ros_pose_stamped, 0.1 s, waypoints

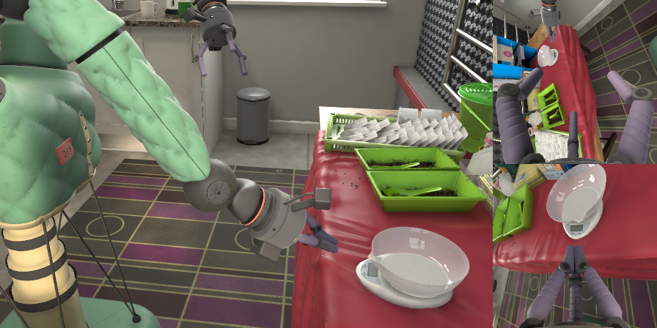R 745 -233 92, 75 30 -58, 36 -93 -2, 2. L 508 137 294, 31 -70 -64, -93 -11 -34, 102. Camera 685 -824 532, -12 89 -45, 99 14 0
right_pose: {position: {x: 0.7453, y: -0.2333, z: 0.0920}, orientation: {x: -0.875, y: -0.161, z: -0.448, w: 0.092}}
right_gripper: {position: 0.0019}
left_pose: {position: {x: 0.5085, y: 0.1368, z: 0.2943}, orientation: {x: 0.627, y: -0.652, z: 0.400, w: 0.145}}
left_gripper: {position: 0.1020}

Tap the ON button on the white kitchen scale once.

right_pose: {position: {x: 0.7817, y: -0.2126, z: 0.0667}, orientation: {x: -0.870, y: -0.182, z: -0.451, w: 0.084}}
right_gripper: {position: 0.0005}
left_pose: {position: {x: 0.5080, y: 0.1366, z: 0.2941}, orientation: {x: 0.627, y: -0.653, z: 0.400, w: 0.145}}
